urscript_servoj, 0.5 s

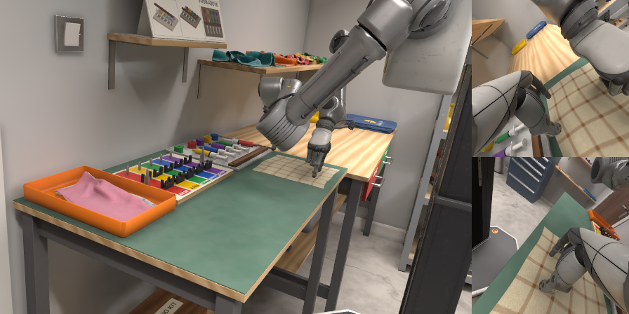R joints 59 55 -129 117 -32 -14 74, 300 -139 16, 0 0 -100, 0 100 0, 38, tips 12 12 134, 16 85 135, 7 47 74, -11 45 65. L joints 35 11 -61 101 45 -68 -14, 455 -146 75, 0 0 -100, 0 100 0, 39, tips 12 -13 134, 16 -89 136, 7 -47 80, -11 -43 72. Torso joints 857. Base. Camera 6 1169 434, 40 -87 -29, -89 -45 11
servoj([1.0369, 0.9539, -2.2536, 2.0445, -0.5668, -0.2487, 1.2988]) # right
rq_move(161) # right
set_thumb([0.012, 0.012, 0.134]) # right
set_index([0.016, 0.085, 0.135]) # right
set_middle([0.007, 0.047, 0.074]) # right
set_ring([-0.011, 0.045, 0.065]) # right
servoj([0.6064, 0.1980, -1.0672, 1.7696, 0.7898, -1.1782, -0.2498]) # left
rq_move(159) # left
set_thumb([0.012, -0.013, 0.134]) # left
set_index([0.016, -0.089, 0.136]) # left
set_middle([0.007, -0.047, 0.080]) # left
set_ring([-0.011, -0.043, 0.072]) # left
set_torso([0.857])
set_base([0.000, 0.000, 0.0000])

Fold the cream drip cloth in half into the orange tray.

servoj([1.0293, 0.9521, -2.2482, 2.0375, -0.5677, -0.2460, 1.2988]) # right
rq_move(255) # right
set_thumb([0.017, 0.051, 0.126]) # right
set_index([0.020, 0.049, 0.127]) # right
set_middle([0.007, 0.048, 0.069]) # right
set_ring([-0.011, 0.046, 0.060]) # right
servoj([0.6061, 0.1985, -1.0672, 1.7714, 0.7893, -1.1790, -0.2489]) # left
rq_move(160) # left
set_base([0.000, 0.000, -0.0001])
